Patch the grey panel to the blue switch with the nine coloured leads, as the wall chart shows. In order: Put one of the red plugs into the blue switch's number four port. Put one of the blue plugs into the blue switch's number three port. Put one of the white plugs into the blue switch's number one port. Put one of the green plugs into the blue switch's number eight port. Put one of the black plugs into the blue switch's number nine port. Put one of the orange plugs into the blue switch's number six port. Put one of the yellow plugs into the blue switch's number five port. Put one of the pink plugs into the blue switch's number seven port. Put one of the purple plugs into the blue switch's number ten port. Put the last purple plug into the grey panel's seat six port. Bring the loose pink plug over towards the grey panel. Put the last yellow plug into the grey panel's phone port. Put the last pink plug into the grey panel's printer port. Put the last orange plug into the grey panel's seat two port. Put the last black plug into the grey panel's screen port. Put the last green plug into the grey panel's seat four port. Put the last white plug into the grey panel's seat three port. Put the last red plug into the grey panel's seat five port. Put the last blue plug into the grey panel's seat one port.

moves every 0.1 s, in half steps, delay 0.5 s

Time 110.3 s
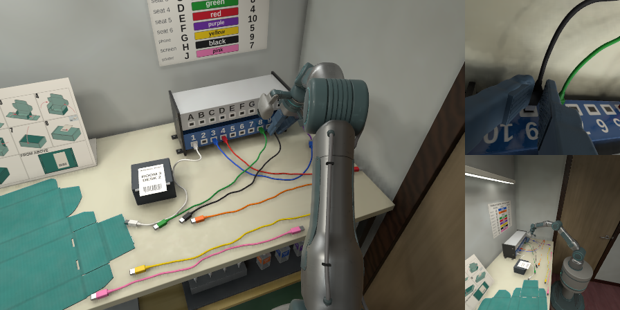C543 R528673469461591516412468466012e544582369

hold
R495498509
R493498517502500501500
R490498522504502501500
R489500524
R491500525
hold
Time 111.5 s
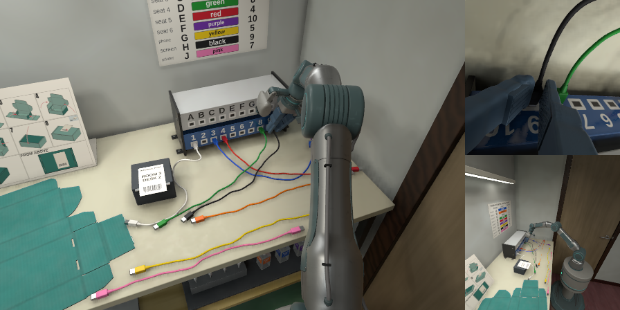C543 R527673472461591515412468466011e543587373

hold
hold
R498498501501500498510
R499498498501500496505
R499502498503502488500
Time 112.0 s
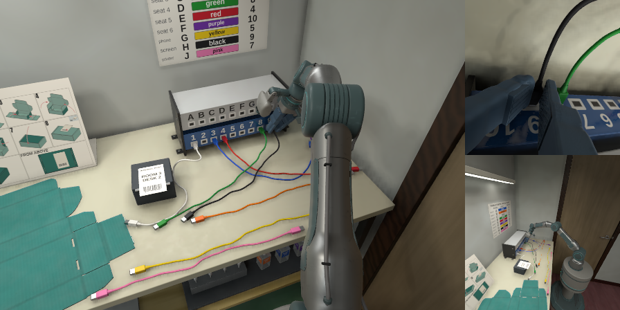C543 R527673472461591515412468466011e543586372

R500508494506504479500
R500510492508504471500
R500510492508504473496
R501502496505502483500
hold
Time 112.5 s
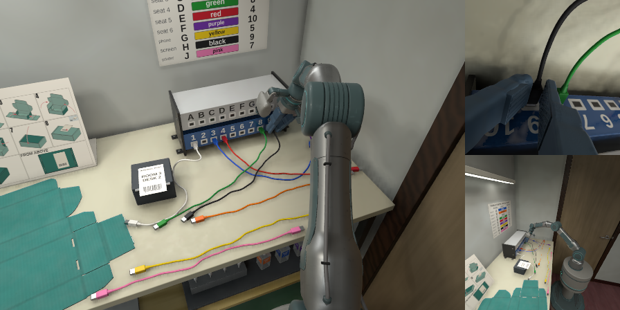C543 R527673472462591516411469466021e543585371

hold
hold
R501498498502500501493
R501498498502500501493
R501498498501500498493
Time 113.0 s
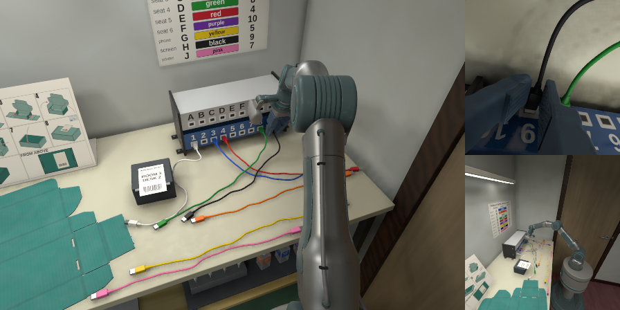C543 R528676471481596522406489467015e537579368

hold
hold
hold
R502498494
R504496487
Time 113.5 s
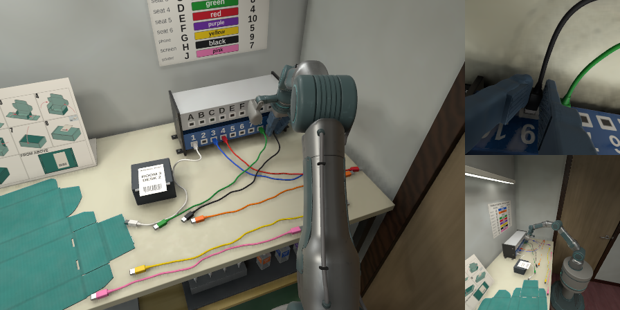C543 R528676471481595523406489467013e537579368

R506496481
R509496473
R504494482
hold
hold
R499498497
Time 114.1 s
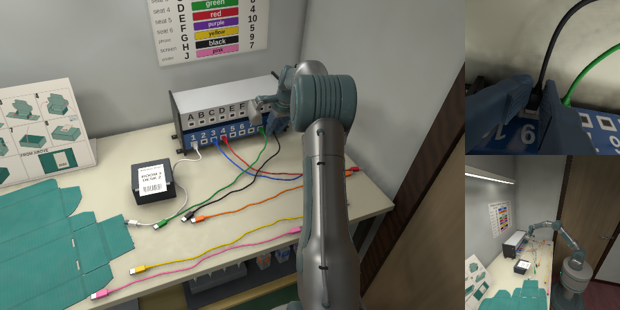C543 R528676471481596523406490467013e537579367

hold
R502496488
R509496471496498501500
R516498450493496502500
R522500432489496501500
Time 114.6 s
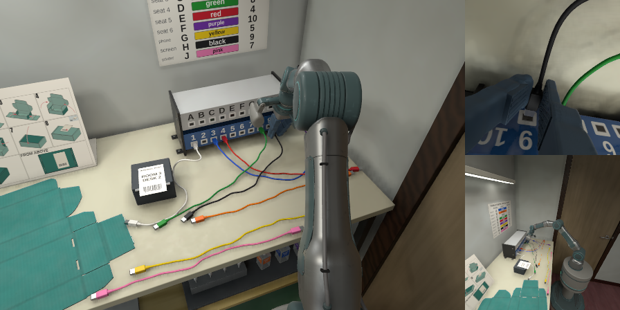C543 R529676468482596523406490467013e538576365

R522510434489496501500
R516526453492496499500
R507536475
R500530489
R499516496500500500510
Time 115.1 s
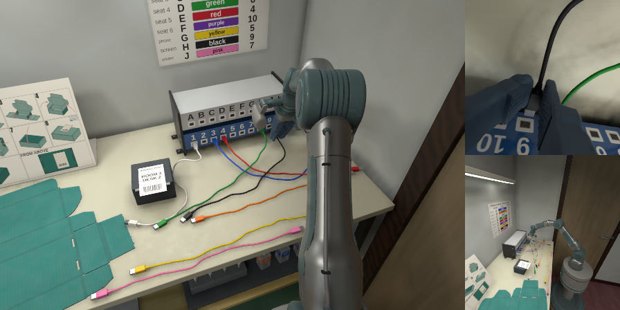C543 R531676462481596520407488466013e539574363

R499504497500500500508
hold
hold
R499490497
R499474497
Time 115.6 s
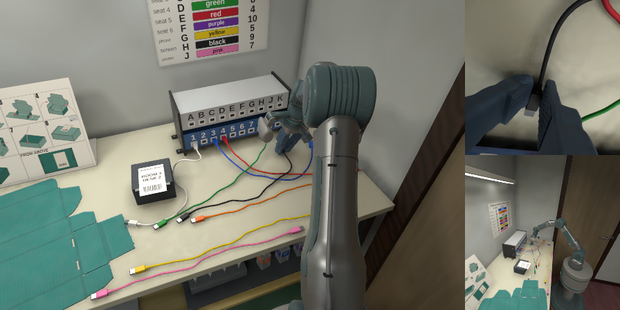C543 R535682452480597514408486464013e541572361

R501456496503502503517
R507446492507504509500
R513450488509506511500
R514462490508506509500
R506478494506504506500
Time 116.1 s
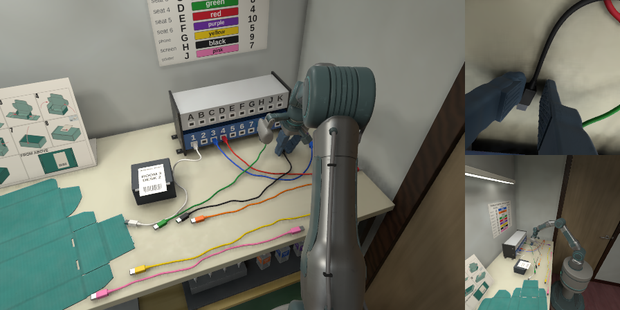C543 R535683452480597514408486464021e541572361

R501490496
hold
hold
hold
hold
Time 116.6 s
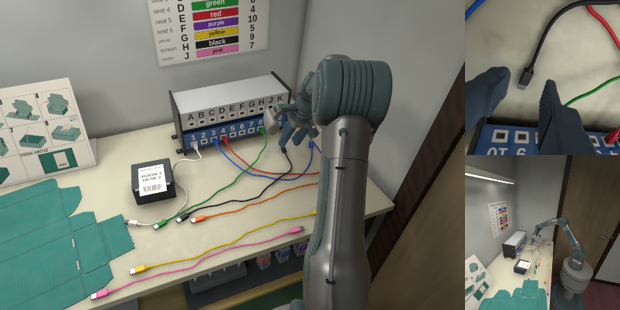C543 R537672450475595520407482467038e543566354

hold
hold
hold
hold
hold
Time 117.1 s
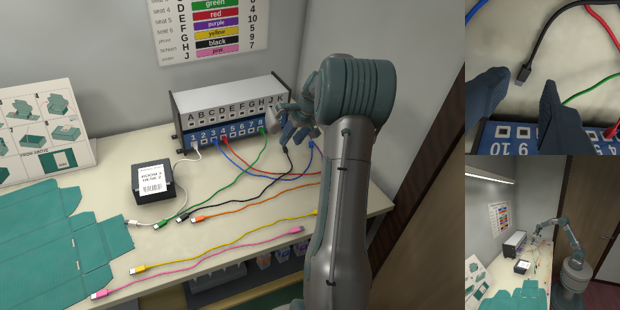C543 R537671450473594522407481467038e543565353

hold
hold
hold
hold
hold
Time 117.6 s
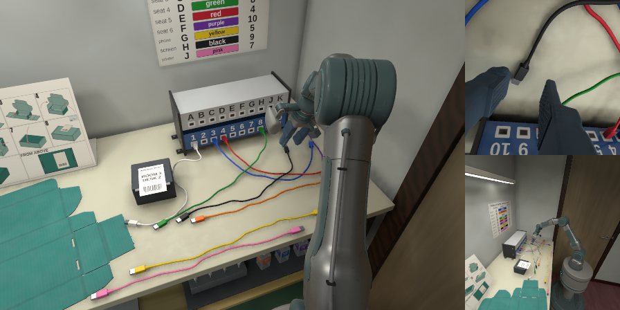C543 R537671450473594522407481467038e543565353

hold
hold
hold
hold
hold
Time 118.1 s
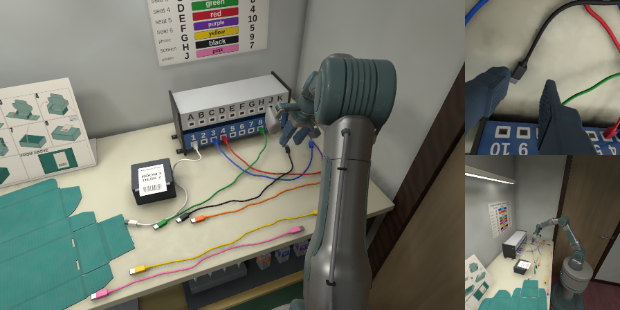C543 R537671450473594522407481467038e543565353

R500504500500504500483
R501512502500510500500
R503522505499518502500
R505526505500522502500
R505530505500520500500
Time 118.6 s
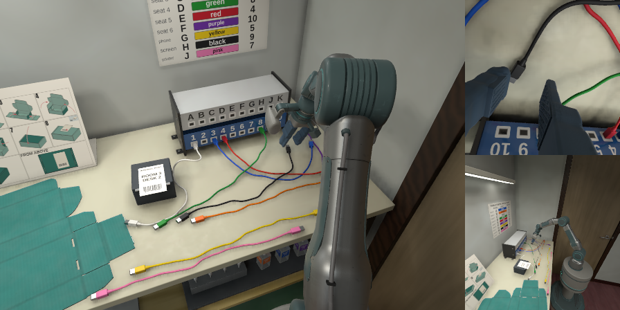C543 R537671450473594522407481467038e543565353

R503530505500516498500
R502526502500510500500
R500520498500504500500
R502514498
R502510498
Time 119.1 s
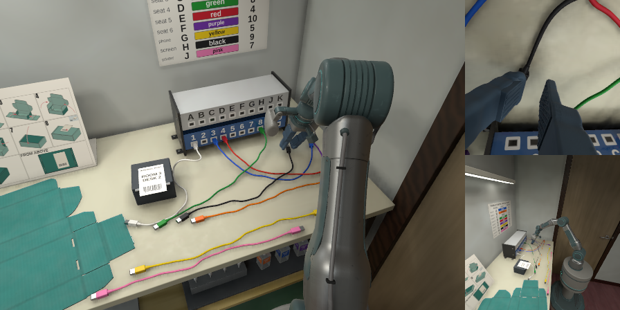C543 R538676452476594524404480480021e543566354

R502504498
hold
hold
R498498498500500500492
hold
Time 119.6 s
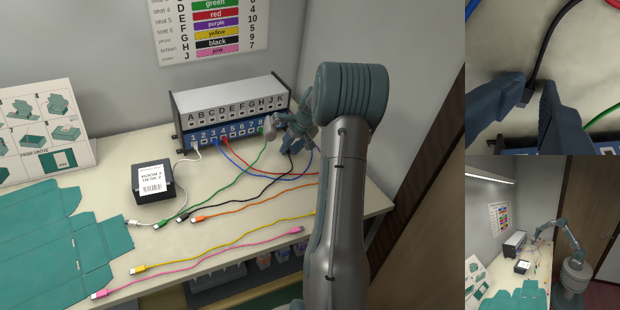C543 R539683452478594526403481486021e543569357

hold
hold
R498498498500500500493
R498498498500500500493
R498498498500500500494
R498498498500500500494
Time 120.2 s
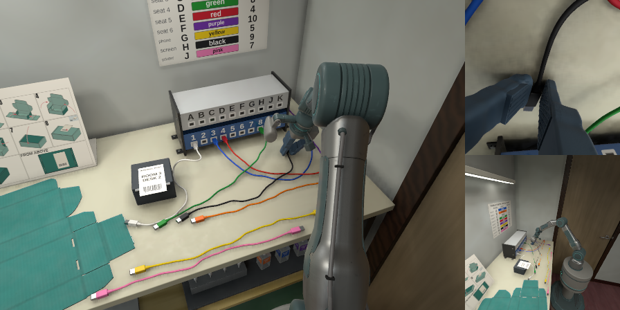C543 R539683452477594526403481486014e544569357

R498488498500500500494
R498472498
R500458498
R500454498
R498464498
